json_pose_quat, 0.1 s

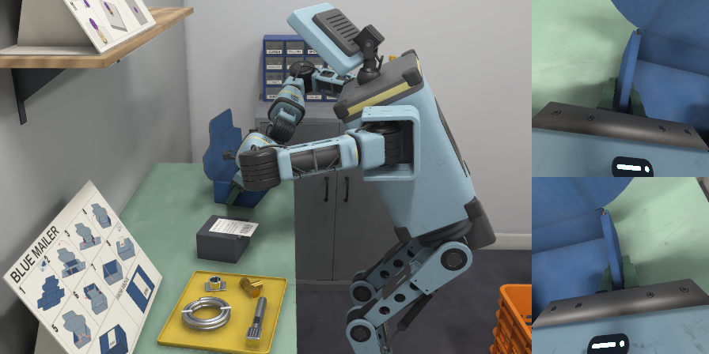R 499 -107 21, 50 -7 -87, -11 -99 1, 12. L 520 102 20, 49 -7 -87, -12 -99 1, 20. Base. Camera 63 1674 751, 20 -91 -37, -98 -21 0
{"right": {"position": [0.499, -0.107, 0.021], "rotation": [0.020, 0.965, -0.050, 0.258], "gripper": 0.012}, "left": {"position": [0.520, 0.102, 0.020], "rotation": [0.020, 0.965, -0.055, 0.256], "gripper": 0.020}, "base": [0.000, 0.000, 0.000]}

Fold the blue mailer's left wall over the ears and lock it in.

{"right": {"position": [0.501, -0.110, 0.011], "rotation": [0.024, 0.962, -0.047, 0.268], "gripper": 0.011}, "left": {"position": [0.523, 0.103, 0.002], "rotation": [0.017, 0.961, -0.055, 0.269]}}
